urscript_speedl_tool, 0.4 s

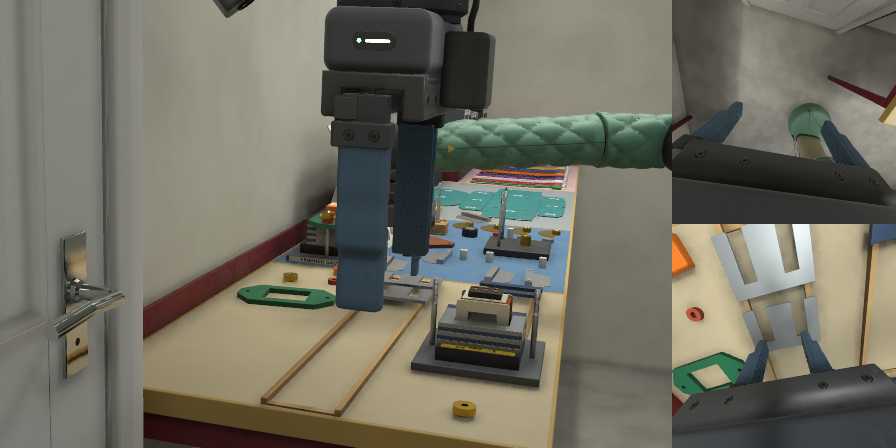R 124 360 1461, 0 100 0, 96 0 -29, 46. L 31 101 432, 0 100 0, 27 0 96, 110. Base. Camera 422, 1 19 98, 100 -4 0

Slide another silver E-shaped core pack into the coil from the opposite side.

speedl(in_tool([-0.001, 0.000, 0.072, 0.00, 0.00, 0.00]), a=5) # right
rq_move(148) # right
speedl(in_tool([0.000, 0.000, 0.000, 0.00, 0.00, 0.00]), a=5) # left
rq_move(0) # left
set_base([0.000, 0.000, 0.000])
